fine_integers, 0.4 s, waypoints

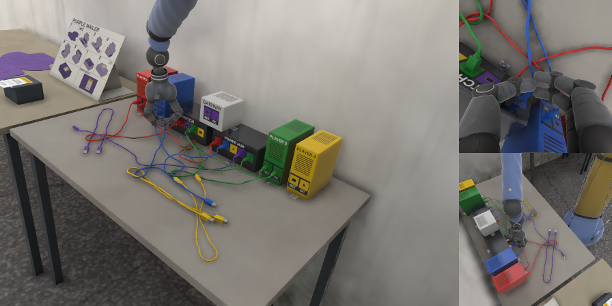R 762 -608 46, 9 -9 -99, 11 99 -8, 0, tips 0 -10 158, 15 6 160, -15 7 160. Base. Camera -518 -732 673, 86 -9 -50, -4 -99 11
76201,-60762,4614,1674,30411,-1354,0,0,-993,15845,1517,581,16015,-1517,694,16003,0,0,0

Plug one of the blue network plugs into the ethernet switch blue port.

76583,-61179,4614,1710,30302,-1376,32,0,321,14933,1517,-653,15287,-1517,-528,15285,-3,0,-8
